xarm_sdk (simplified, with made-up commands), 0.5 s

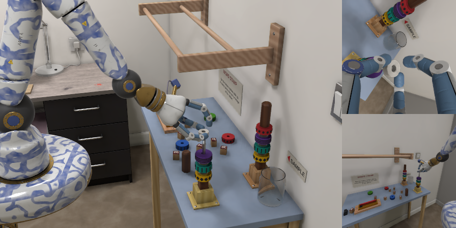R 557 61 249, 80 13 -59, 43 -81 40, 25, tips 0 -23 147, 14 8 145, -20 12 147. Base. Camera 492 -912 799, -2 89 -46, 100 2 -1
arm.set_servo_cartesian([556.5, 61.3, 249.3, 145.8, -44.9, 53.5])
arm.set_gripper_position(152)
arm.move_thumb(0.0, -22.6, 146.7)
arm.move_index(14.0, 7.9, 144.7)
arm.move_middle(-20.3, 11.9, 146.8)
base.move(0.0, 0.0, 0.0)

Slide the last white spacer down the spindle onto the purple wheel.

arm.set_servo_cartesian([558.3, 61.2, 239.6, 146.7, -44.5, 52.9])
arm.set_gripper_position(64)
arm.move_thumb(0.0, -18.0, 145.1)
arm.move_index(13.9, 7.9, 144.7)
arm.move_middle(-15.4, 6.4, 144.6)
base.move(0.0, -0.1, 0.0)
